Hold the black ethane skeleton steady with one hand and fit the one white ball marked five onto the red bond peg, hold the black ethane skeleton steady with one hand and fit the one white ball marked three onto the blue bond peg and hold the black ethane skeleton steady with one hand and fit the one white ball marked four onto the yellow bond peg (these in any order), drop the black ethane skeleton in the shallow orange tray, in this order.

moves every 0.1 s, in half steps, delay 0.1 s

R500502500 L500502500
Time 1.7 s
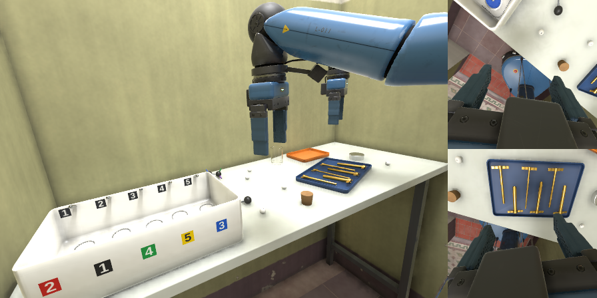C515 R590534421500600500555500583094e653501380 L524534357500600500555500583094e580497305

B501502498
B505507492
B511513485
B517520478
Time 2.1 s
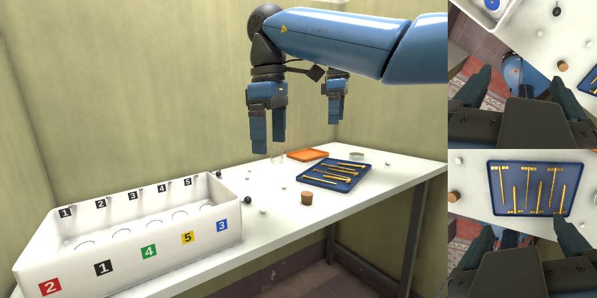C515 R590534422500600500557500582094e651501378 L522533359500600500557500582094e576497305

B521526471
B526531464
B530535459
B533538455
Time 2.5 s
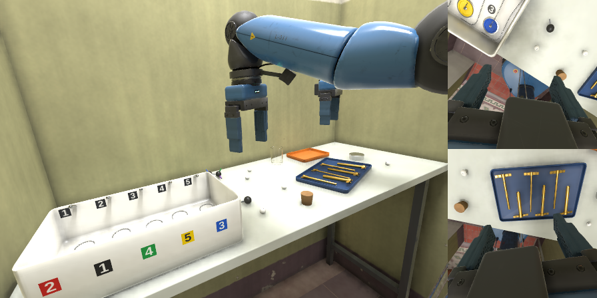C515 R583534422500600500566500575094e641501373 L509534368500600500566500575094e558497308

B535540451
B537542449
B538544448
B538544448
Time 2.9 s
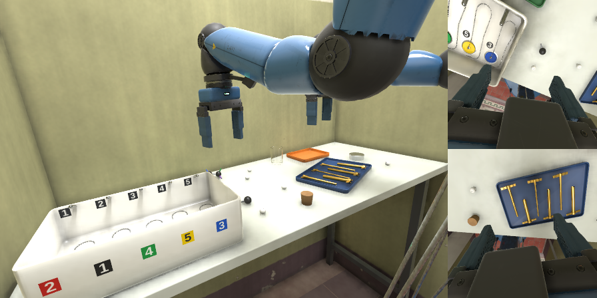C515 R576534425500600500577500564094e625501367 L494534382500600500577500564094e533497316

B537542450
B535540452
B532537456
B528534460
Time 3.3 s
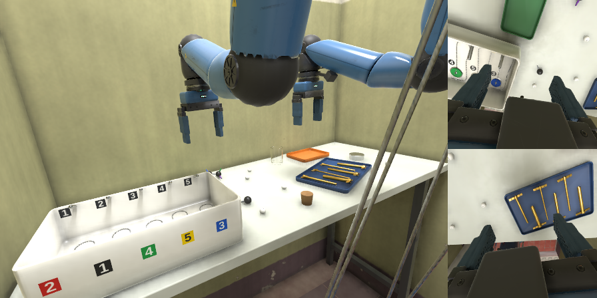C515 R568534429500600500585500552094e609501364 L481534399500600500585500552094e510497327

B524529466
B520524472
B515518479
B509512486
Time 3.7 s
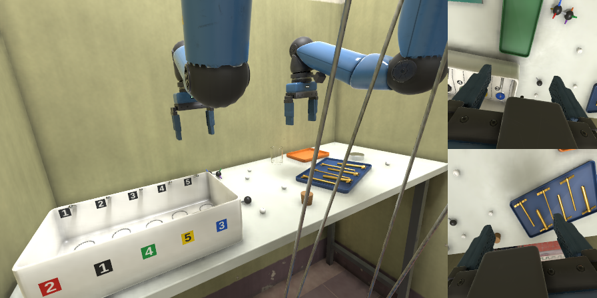C515 R564534431500600500590500544094e599501363 L475534409500600500590500544094e497497335

B504505494
hold
hold
hold
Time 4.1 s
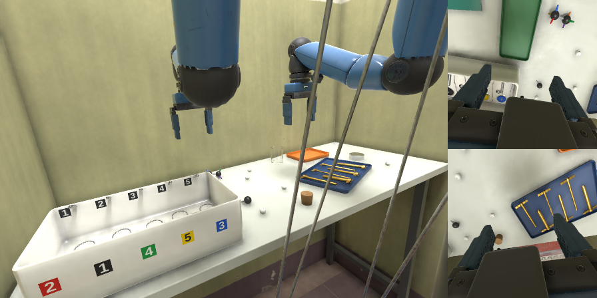C515 R565534432500600500590500543094e598501363 L475534410500600500590500543094e496497336

hold
hold
hold
hold
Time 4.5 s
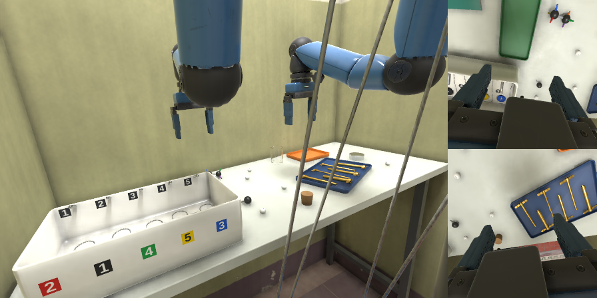C515 R564534432500600500590500543094e598501363 L475534410500600500590500543094e496497336

hold
hold
R500504500 L500504500
R500514500e500512500 L500514500e500512500
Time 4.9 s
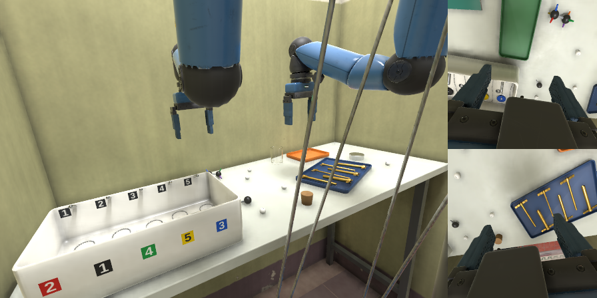C515 R565534432500600500590500543094e598501363 L475534410500600500590500543094e496497336

R500530500e500528500 L500530500e500528500
R500542500e500538500 L500544500e500538500
R500552500e501540498 L500552500e501540498
R500550500e501540498 L500550500e501540498
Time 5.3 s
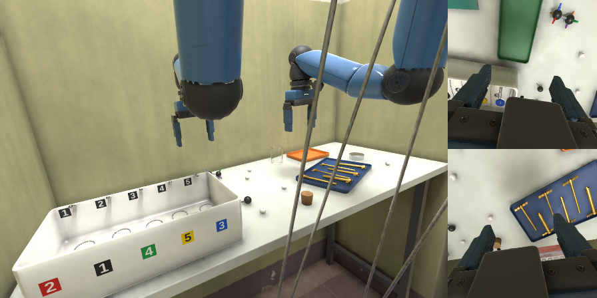C515 R564543432500600500590500543094e598508363 L475543410500600500590500543094e496504336

R500542500e500540500 L500542500e500540500
R500540500e500540500 L500538500e499540502
R500540500e500540500 L500540500e500540500
R500540500e500540500 L500540500e500540500
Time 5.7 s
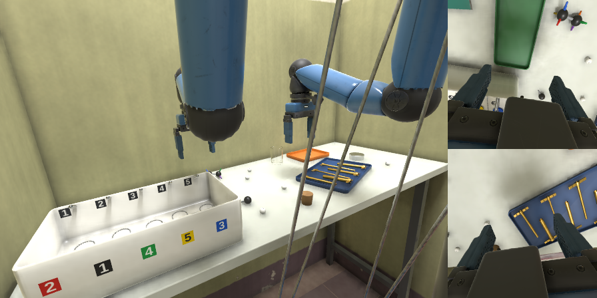C515 R565552432500600500590500543094e598517363 L475552410500600500590500543094e496513336

R500540500e499540502 L500540500e500540500
R500532500e499540504 L500532500e499540502
R500518500e499528504 L500518500e499528504
hold
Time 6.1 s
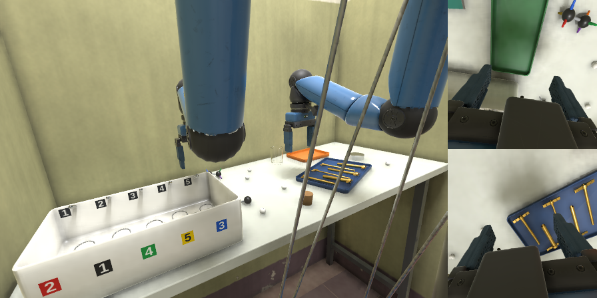C515 R564558432500600500590500543094e598525363 L475558411500600500590500543094e496521336

hold
L501504498
hold
hold
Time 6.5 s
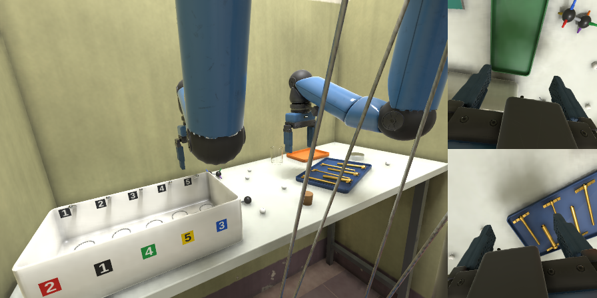C515 R564558432500600500590500543094e598525363 L475558410500600500590500543094e496521336

R487504501500494500500 L484504496500496500500
R464506504499486502460 L459506489500488500460
R443508508499474504460 L434508483500476500460
R427506511500460506460 L415510481500466500460
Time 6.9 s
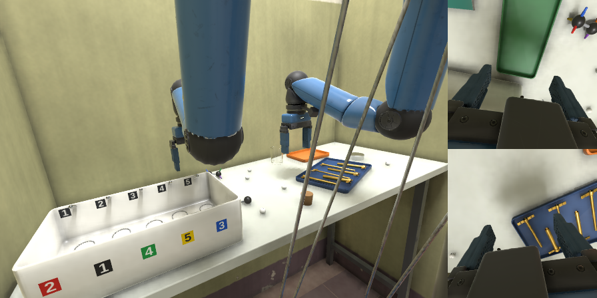C515 R557559433499600499585502553086e596525367 L467559408500600500586500552084e494521336

R418506512500450506460 L406510477500460500460
R414508512499448508500 L400508475500456500462
R412508512501450509500 L398508476499456502500
R411508514501452509500 L396508476499460502500
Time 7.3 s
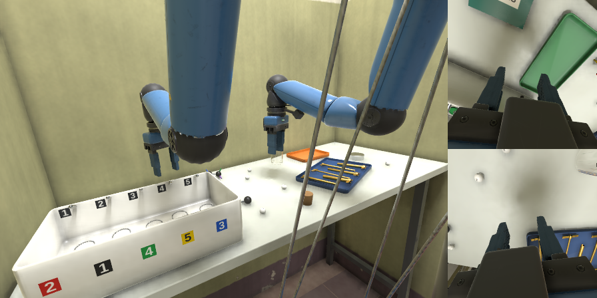C515 R538560435494600498558505581046e588523374 L445561403501600500564500577039e487520337

R411508514501452509500 L397510474500460500500
R410508513503454510500 L395512473500460500500
R410510513503454510500 L394512475499460502500
R409510515505454508500 L396512476499460502500
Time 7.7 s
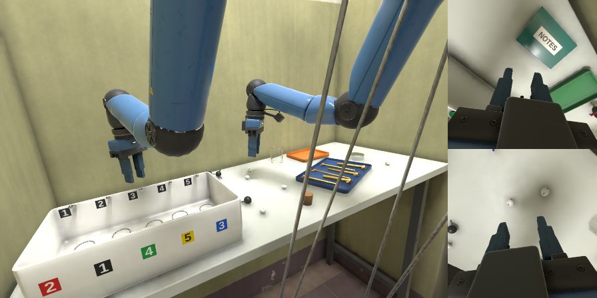C515 R518562438489599495525507597046e578519383 L421563397501600500538500593032e476516340

R411512514505452510500 L398514474501460503500
R414514512505450510500 L400516475501458503500
R417518511507450511500 L404520477499458502500
R419522510507452511500 L410522479499460502500
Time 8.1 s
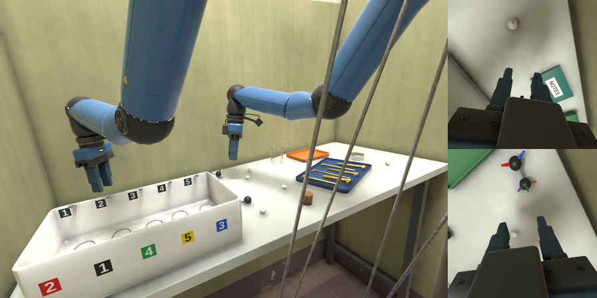C515 R499565441484598494486504599046e566512390 L399566391501600500506500600032e462509343

R433526509505464508500 L425526482500468500500
R448530506504480506500 L445532488500482500500
R471524504503492503500 L468526494501492503500
R490512503
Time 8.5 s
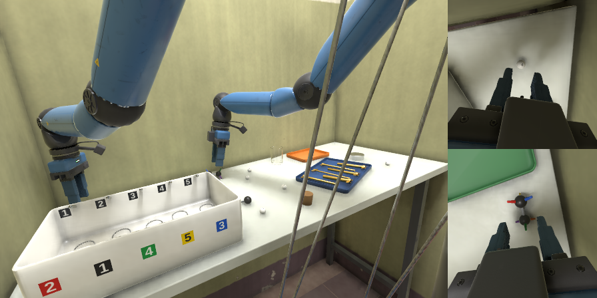C515 R487571442481598493468500595046e558506394 L386572388501600500490500599032e452501345

hold
hold
R502502501500500500500
R500502500
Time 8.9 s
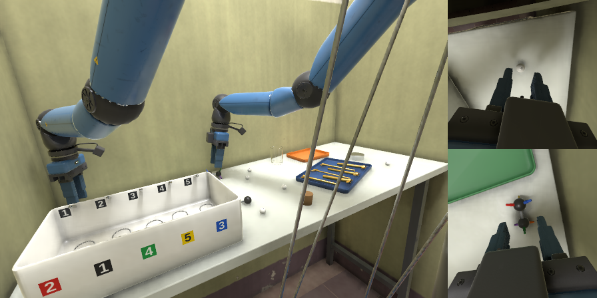C515 R487571442481598493468500595046e558506394 L386572388500600500490500599032e452502345

hold
R498504499 L500506500
hold
R500502500 L500502500
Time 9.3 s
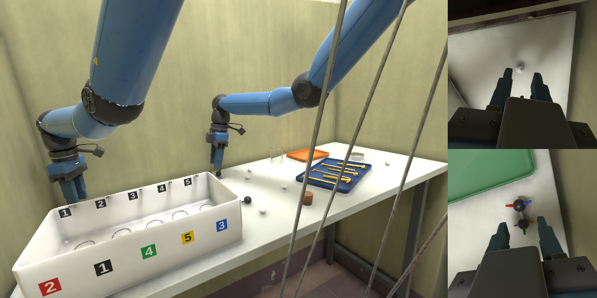C515 R486571442481598493468500595046e558506394 L386573388500600500490500599032e452502345

hold
hold
R494520498499498502500 L501518498
R491536496497498503500 L500534496498498499500
